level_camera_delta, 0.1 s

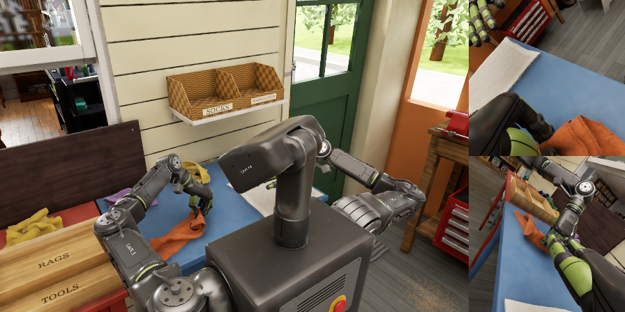R 133 645 934, -31 95 -7, -94 -32 -15, 30, tips 55 104 74, 27 143 96, 4 153 102, -18 145 98, -40 123 86. L -130 696 893, -9 100 -1, -97 -9 -24, 4, tips 15 -33 125, 23 -52 126, 5 -52 127, -12 -48 122, -27 -49 109. Base. Camera 1536, -1 46 89, 100 2 0

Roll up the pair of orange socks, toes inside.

R500500500500500500501i500500500m500500500r500500500 L493488497503495488496t504465484i496519491m500512494r500500500l500500500 B500500500
